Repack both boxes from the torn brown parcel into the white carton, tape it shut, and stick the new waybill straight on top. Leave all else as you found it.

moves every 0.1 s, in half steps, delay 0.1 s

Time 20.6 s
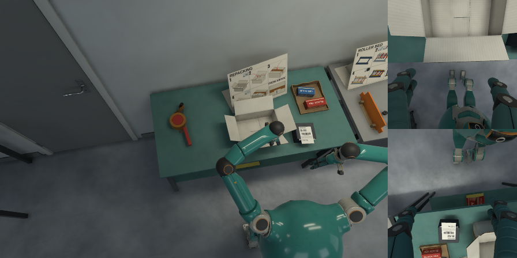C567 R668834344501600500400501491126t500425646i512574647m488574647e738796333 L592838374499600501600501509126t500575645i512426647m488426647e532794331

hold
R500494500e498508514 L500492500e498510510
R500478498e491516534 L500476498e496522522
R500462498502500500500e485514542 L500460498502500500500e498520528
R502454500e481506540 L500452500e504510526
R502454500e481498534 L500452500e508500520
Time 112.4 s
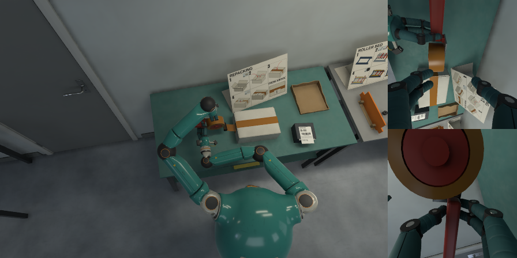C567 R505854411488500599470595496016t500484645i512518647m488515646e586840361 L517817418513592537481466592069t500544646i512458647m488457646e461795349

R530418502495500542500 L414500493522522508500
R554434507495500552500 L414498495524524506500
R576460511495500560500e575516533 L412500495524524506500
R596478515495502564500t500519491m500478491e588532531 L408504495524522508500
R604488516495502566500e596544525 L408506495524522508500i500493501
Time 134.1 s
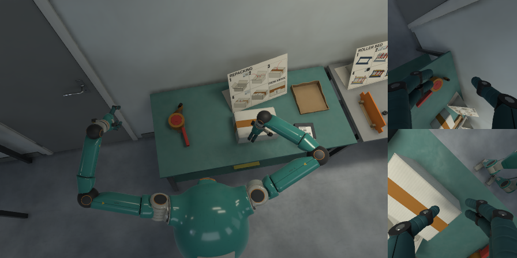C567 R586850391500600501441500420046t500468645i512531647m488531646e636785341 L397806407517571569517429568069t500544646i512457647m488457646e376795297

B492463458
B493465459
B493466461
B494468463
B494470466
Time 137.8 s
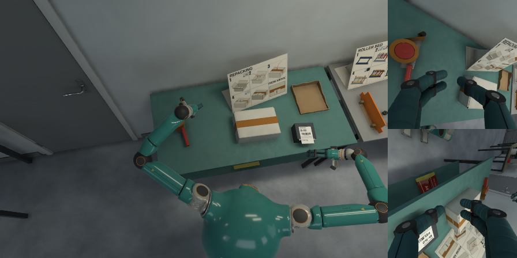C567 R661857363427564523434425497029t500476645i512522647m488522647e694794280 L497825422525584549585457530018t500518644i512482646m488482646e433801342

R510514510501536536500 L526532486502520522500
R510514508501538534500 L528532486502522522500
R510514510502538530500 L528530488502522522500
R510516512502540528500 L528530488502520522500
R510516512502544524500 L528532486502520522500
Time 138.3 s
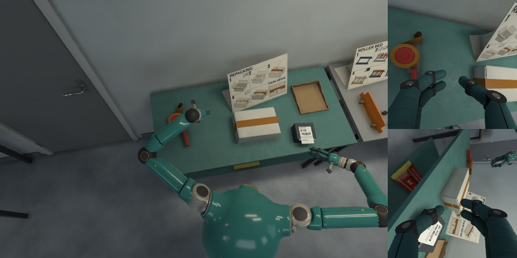C567 R664861367424540551462409514029t500476645i512523647m488523647e695797276 L504833418516588545597476511022t500520645i512481647m488481647e437805349

R510516512502546520500 L528530486502522522500
R510516512502546516500 L526530486502522522500
R510516514500548510500 L526532486502522522500
R508516516498548504500 L528530488502520522500
R506514512498544502500 L522524490500516518500
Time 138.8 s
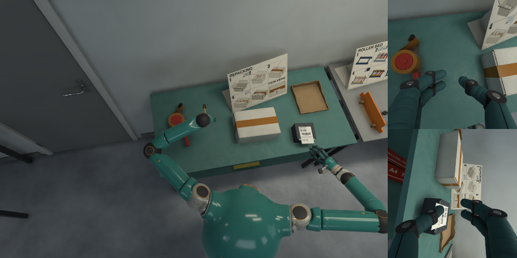C567 R667865372448529580485404525029t500476645i512523647m488523647e695797270 L512842415507589544600497490022t500520645i512481647m488481647e442808356

R506514510498538500500 L516518492500512514500
R504514510498534498500 L512514492500510510500
R504516510498532498500 L512512494500510508500
R504520510498532500500 L510510496502508506500
R506524510498532500500 L508510496502506506500
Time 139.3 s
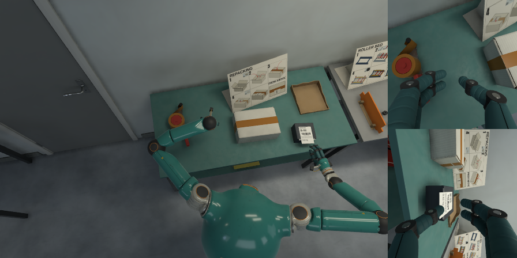C567 R668869375477531592494405530029t500476645i512523647m488523647e695797270 L516846413501590544597509479022t500520645i512481647m488481647e447811360

R508538510498530498500 L506508496500504506500
R506546508498526498500 L506506498500504506500
R504532504498516498500 L504504500
hold
hold
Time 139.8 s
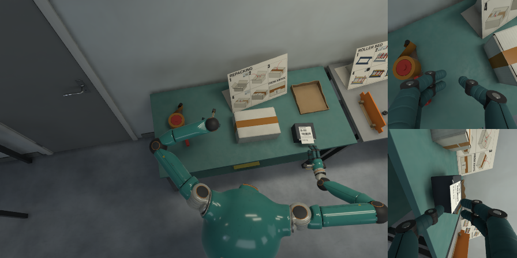C567 R670878377497533594499406533029t500476645i512523647m488523647e696801280 L517848412499590545596513476022t500520645i512481647m488481647e449812362

hold
R502516518506500500500 L500502500
R501530536512500500500
R499528542510498500500
R499514542506500500500
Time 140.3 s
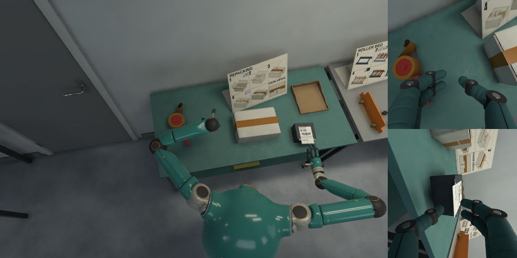C567 R670882382497528596499404528029t500476645i512523647m488523647e696804287 L517848412499590544596513476022t500520645i512481647m488481647e449812362

R499506538
R498504532
R500502520
hold
hold
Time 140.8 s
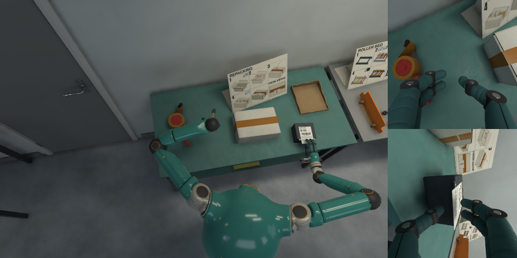C567 R670883390497526596499403526029t500476645i512523647m488523647e695808295 L517848412499590545596513476022t500520645i512481647m488481647e449812362

hold
Rt500514499i500489499m500489499
hold
Rt500515499i500489499m500489499
Rt500509499i500488498m500488498
hold
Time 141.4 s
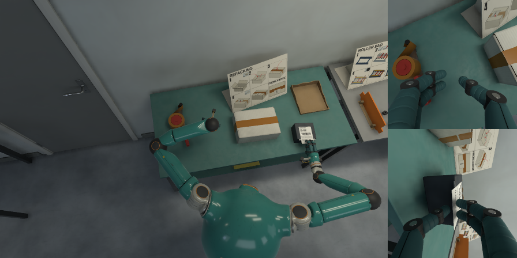C567 R670883389497526596499403526007t500489645i512513646m488513646e695808295 L517848412499590545596513476022t500520645i512481647m488481647e449812362

Ri500490497m500490497
Rt500502499i500487496m500487496 L500500500
Rt500504497i500486494m500486494
Rt500506497i500485493m500485493
Rt500509496i500484492m500484492
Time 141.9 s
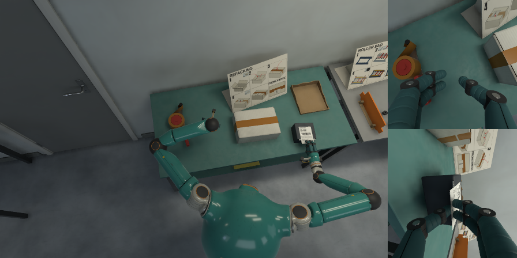C567 R670883390497525597499403525000t500492645i512507646m488507646e695808295 L517848412499590545596513476022t500520645i512481647m488481647e449812362

Rt500511495
hold
R500508496 L502500500
R500502486t500505498i500498498m500498498 L512498500
R500496472498498500500t500507498i500498497m500498497 L522498500
R499486462498496500500t500511496i500498497m500498497 L532498498
R497468466498492500500t500513495m500497497 L538496495
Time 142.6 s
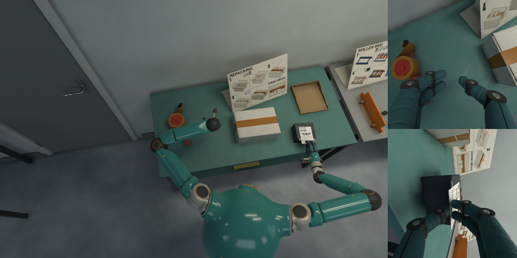C567 R670882388497526597499403526000t500491645i512505644m488505644e695807293 L519848413499590544596513476022t500520645i512481647m488481647e451812364

R488446496498480498500t500512494i500494497m500494497 L546496497
R482432520496468496500i500491497m500491497 L548498501
R480428526496466494500 L548500501
R480430524496466494500 L546498499500498500500
R482440522496470496500 L540498497
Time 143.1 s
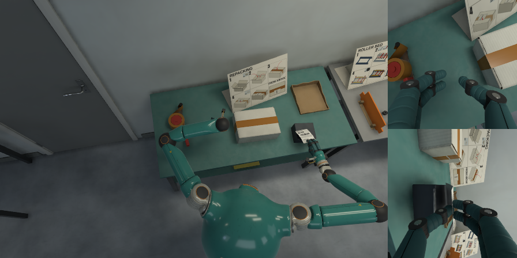C567 R666867387478529593491404527000t500494645i512507644m488507644e696800280 L532847412499590544596513476022t500520645i512481647m488481647e461814371

R484454520496476496500 L534498499
R484460518498478498500 L530500498
R480464518498476498500 L530498498e526492510
R472468522496472496500e496484530 L534498499e528482510
R466472523496468496500 L538500499e532478510
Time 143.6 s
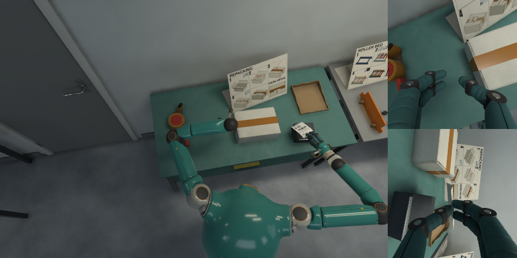C567 R661854393458532585481405526000t500494645i512506644m488506644e695797279 L541847411498589545596513477022t500520645i512481647m488481647e470813375

R454478527496462494500 L542500499e538484513
R442490531494458494500 L546498499500498500500
R433496535492456492500 L550496499
R429500535494454492500 L552496499e548490511
R427502535494454492500 L550498499e546478507
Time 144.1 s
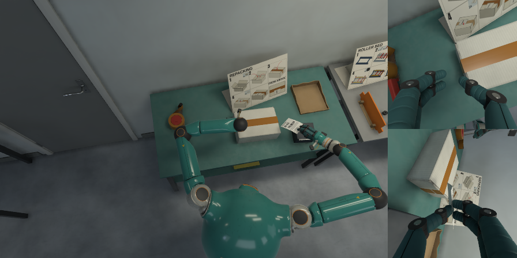C567 R647850400433539563467408521000t500494645i512506644m488506644e691792297 L553846411498589545597513478022t500520645i512481647m488481647e482810379

R427502537494454494500 L550498499e546478505
R427500537494454494500 L550498499
R427504537494454494500 L552500497498498498500
R427504537496454492500e422518605 L550498499
R427502537496454492500e410528603 L548498499
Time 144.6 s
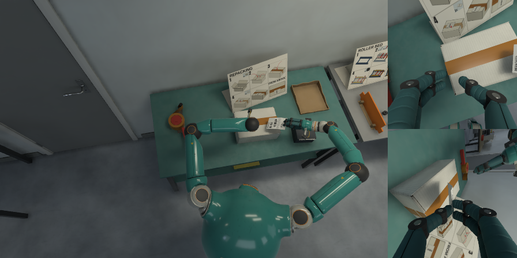C567 R627851409416547526454412509000t500494645i512506644m488506644e677793325 L567846411498590544597513479022t500520645i512481647m488481647e495806380

R431500535496458494500e407540591 L542498499
R440502529496464494500e405548583 L532498498502500500500
R452502525496470496500 L526500498
R466502517496478498500 L520498498500500500500
R478502510498488498500 L516498498
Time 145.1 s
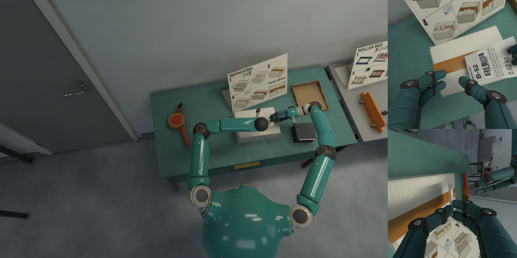C567 R610851417415552491448415494000t500494645i512506644m488506644e651804349 L578845411497590544597513480022t500520645i512481647m488481647e506806380

R490498504
R498498500502498500500
hold
hold
hold
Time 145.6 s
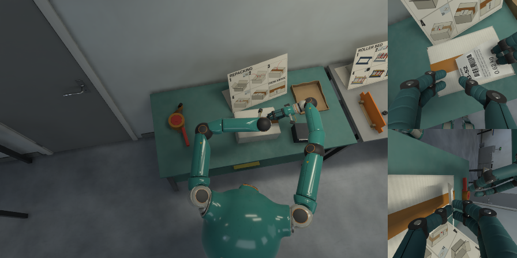C567 R607851418416553486448415491000t500494645i512506644m488506644e644809353 L580845410497590544597513479022t500520645i512481647m488481647e508805380

hold
R502500502
hold
hold
hold
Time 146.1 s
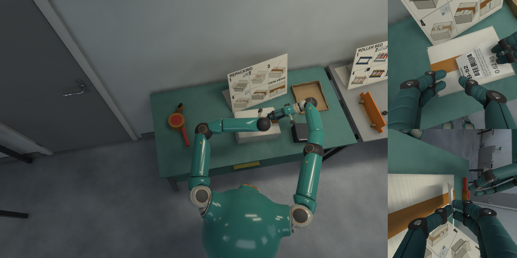C567 R607851418416553486448415491000t500494645i512506644m488506644e644810353 L580845410497590544597513479022t500520645i512481647m488481647e508805380

R502508488498504500500 L506512502
R504516474498506500500 L510524506500502500500
R504528476500506500500 L516536508
R502544490 L522546510500504500500
R500550498502500494500 L522554510500504500500
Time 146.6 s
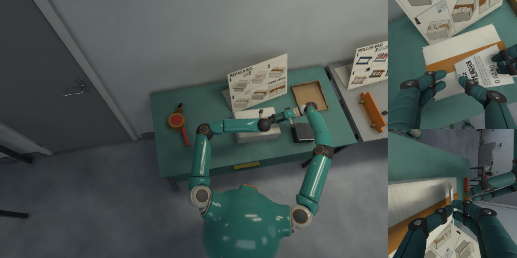C567 R608856414416553489448415493000t500494645i512506644m488506644e652804349 L582851412498590544597513478022t500520645i512481647m488481647e509808380

R498544502502500484500 L520552510
R498534500502500478500 L520544506500502498500
R498530498502500474500 L518540502
R498528500502500480500 L514534502
R500526500502500490500 L510528502
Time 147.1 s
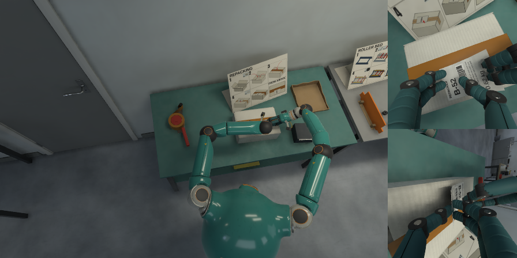C567 R608867414426566490434425491000t500494645i512506644m488506644e651804349 L588864414499590544596513476022t500520645i512481647m488481647e514815380

R500518500 L506524502
L504520500
L502520498
L500522500
Rt500501499i500497500m500497500 L498522500
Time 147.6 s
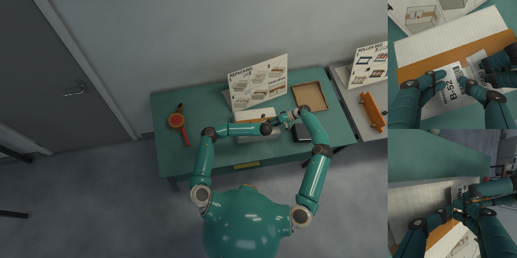C567 R608870414428568491432427491000t500494645i512507644m488506644e651804349 L589869414499589545596513476022t500520645i512481647m488480647e515818380

Rt500502498i500495500m500496500 L498522500
Rt500503497i500493499m500494499 L498522500498500502500
R500502500t500505496i500492498m500493498 Lm500502501
Rt500507496i500492497m500493497 Lt500502501
R500500500t500504498i500497499m500498499 L498518500
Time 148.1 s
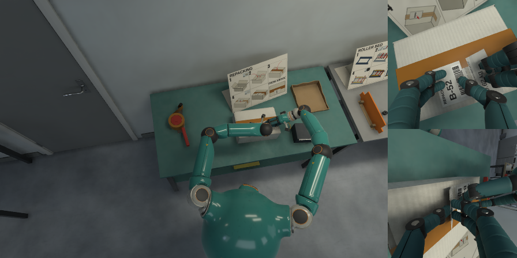C567 R608870414427568491432427491000t500490645i512504645m488504645e651804350 L589869414499589545596513476021t500519645i512481647m488479646e515818380

R500496500t500501500i500501500m500502500 L498514500m500503501
R500494500t500499500i500503500m500503500 L498512500t500503501
R500492500t500498500i500504500m500504500
R500490500t500496500i500505500m500505500 L498512500
R502490500t500492500i500510501m500510501 Lt500502501m500502500
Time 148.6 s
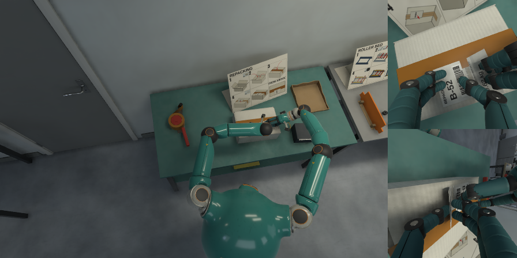C567 R607869414428568490432427491002t500488645i512507645m488507645e651803349 L589869414499589545596513476022t500520645i512481647m488481647e516818380

R502490502t500492500i500510501m500509501
R504490502t500493499m500507501
R506492502m500504501
R512492502i500503501 Lt500502501
R516492504t500501499i500504501
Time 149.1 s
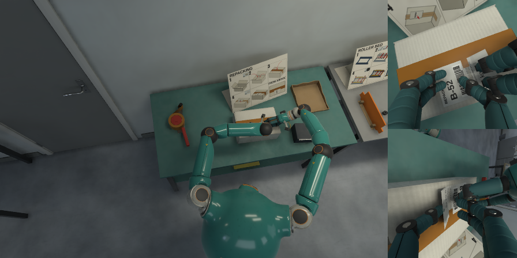C567 R607867414427568490433427491023t500476646i512515646m488517646e651802349 L589869414500589545596513476022t500520645i512481647m488481647e515818380

R518492504t500503499 Lt500501501
R520492504t500504499m500501500
R524492506t500505499i500501500 Lm500499501
R528492506t500505499i500499500 Lt500500501
R530490506i500499500 Lm500498500
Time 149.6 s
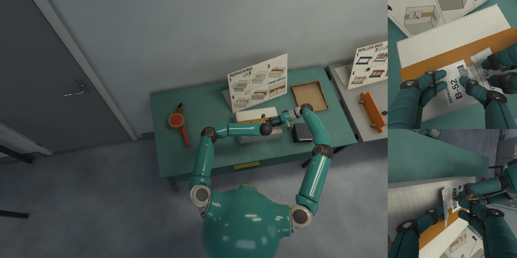C567 R610866414427568490433427491024t500477646i512519647m488518646e651803349 L590869414500589545596512476022t500521646i512481647m488483646e515818380

R528490506t500505498 Lt500499500m500497500
Rt500505498 Lm500498500
hold
Rt500500501
Rt500499501
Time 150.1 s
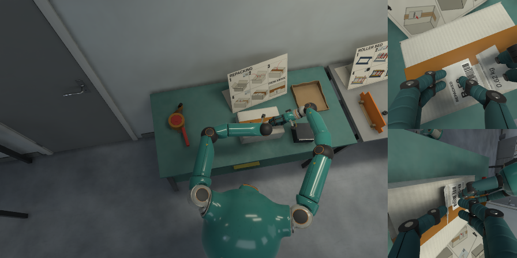C567 R614865415427568490433427491019t500482644i512518647m488518646e652804349 L590869414500589545596512476022t500520646i512481647m488481647e515818380

hold
hold
R498502502
hold
hold
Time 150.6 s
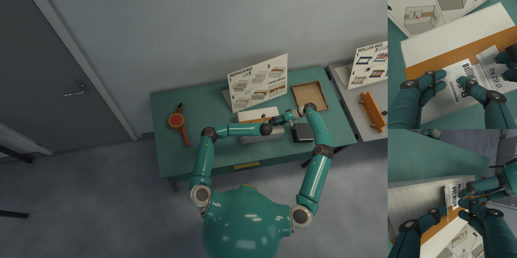C567 R614865415427568490432427491019t500481645i512518647m488518646e652804349 L590869414500589545596512476022t500520646i512481647m488481647e515818380

R504500502 L494508500
R522492500 L494490500
R544482497 L500470502
R562466485 L528460504
R566456473 L552470507
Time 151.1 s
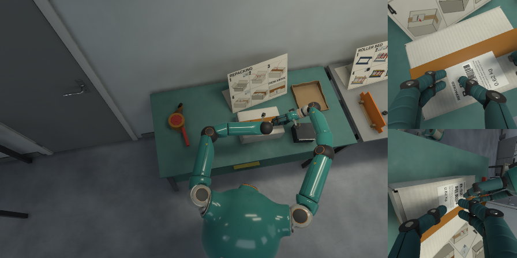C567 R620862414427568490432427491020t500481645i512518647m488518646e653804348 L590865414499590544596513476022t500520646i512481647m488481647e515816380

R563446459 L566486509
R555440449 L568500511
R549436445 L546520507
R545440447e549462445 L520536502
R537452457e539476455 L504538502
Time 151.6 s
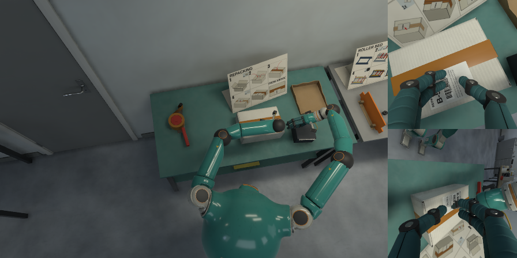C567 R636846402427568491433427491020t500481645i512518647m488518646e666792337 L605865416499590544596513476022t500520646i512481647m488481647e532814375

R526468470 L500532500
R512484486 L500518500
R502496496 L498508500
L498488500t500501500
L496464498
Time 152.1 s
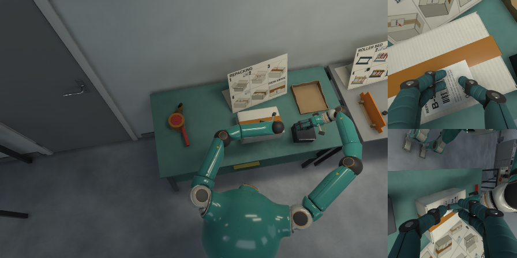C567 R641840396427568490432427491020t500481645i512518647m488518646e672788329 L605869416499590545596513476021t500520646i512481647m488481647e532817375

L482438494
L464432485
L448430481
L438434477
L436436475
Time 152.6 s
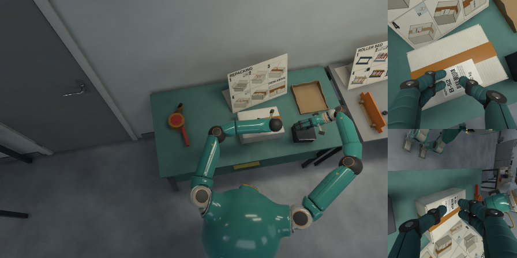C567 R641840397427568490433427491020t500481645i512518647m488518646e672788329 L596852413499589545596513476022t500520646i512481647m488481647e525809377

L440440477
L454452481
L468468488
L484484494
hold
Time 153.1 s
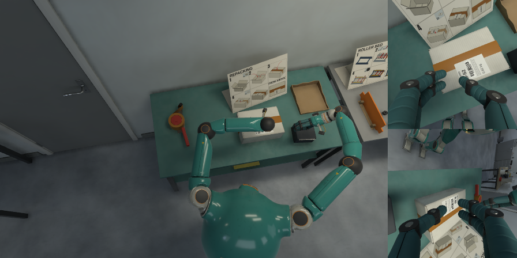C567 R641840397427568490433427491020t500481645i512518647m488518646e672788329 L584839408500590545596512476022t500520646i512481647m488481647e511802379

hold
hold
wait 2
R502500498
hold
hold
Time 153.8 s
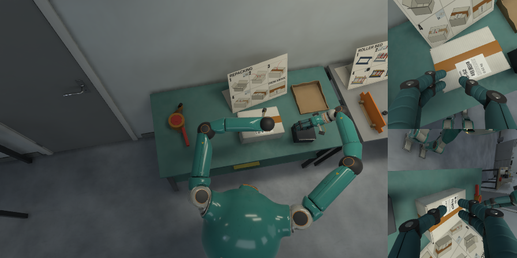C567 R641840396427568490433427491020t500481645i512518647m488518646e672788329 L584839408499590544596513476022t500520646i512481647m488481647e511801379

hold
L500500500
hold
hold
hold
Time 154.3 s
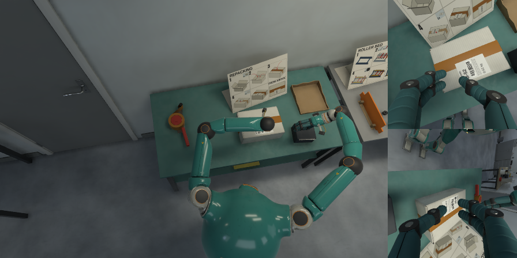C567 R641840396427568490433427491020t500481645i512518647m488518646e672787329 L584839408499590544596513476022t500520646i512481647m488481647e511801379

hold
hold
hold
hold
hold
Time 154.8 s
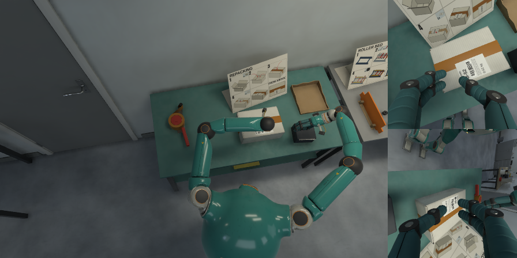C567 R641840396427568490433427491020t500481645i512518647m488518646e672787329 L584839408499590544596513476022t500520646i512481647m488481647e511801379

done
